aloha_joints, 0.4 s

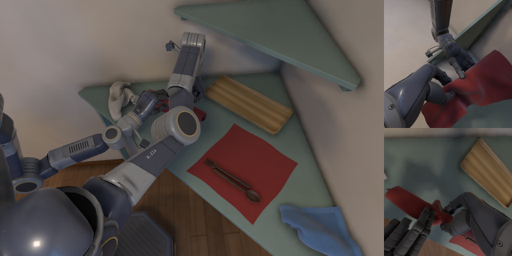R joints -16 79 -46 19 49 -99 31, 555 35 122, -70 1 -71, 71 -1 -70, 17, tips 15 23 125, 25 55 127, 7 55 126, -10 43 57, -22 42 52. L joints -27 -7 1 100 79 26 -82, 535 86 127, 87 -1 -50, -50 0 -87, 11, tips 15 -30 125, 24 -56 126, 7 -55 126, -10 -43 56, -22 -42 51. Torso joints 553. Base. Camera 158 -403 776, 42 42 -81, 66 -75 -5
[-0.478, -0.123, 0.017, 1.742, 1.387, 0.460, -1.426, 0.11, 0.015, -0.030, 0.125, 0.024, -0.056, 0.126, 0.007, -0.055, 0.126, -0.010, -0.043, 0.056, -0.022, -0.042, 0.051, -0.283, 1.380, -0.808, 0.336, 0.856, -1.729, 0.544, 0.18, 0.015, 0.023, 0.125, 0.025, 0.055, 0.127, 0.007, 0.055, 0.126, -0.010, 0.043, 0.057, -0.022, 0.042, 0.052, 0.553, 0.000, 0.000, 0.000]

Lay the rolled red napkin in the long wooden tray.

[-0.478, -0.122, 0.017, 1.741, 1.385, 0.460, -1.424, 0.00, 0.016, -0.049, 0.120, 0.022, -0.048, 0.123, 0.006, -0.045, 0.121, -0.010, -0.044, 0.056, -0.021, -0.041, 0.051, -0.282, 1.379, -0.807, 0.338, 0.857, -1.730, 0.542, 0.49, 0.015, 0.016, 0.124, 0.025, 0.077, 0.126, 0.006, 0.078, 0.125, -0.010, 0.041, 0.065, -0.021, 0.040, 0.059, 0.553, 0.000, 0.000, 0.000]
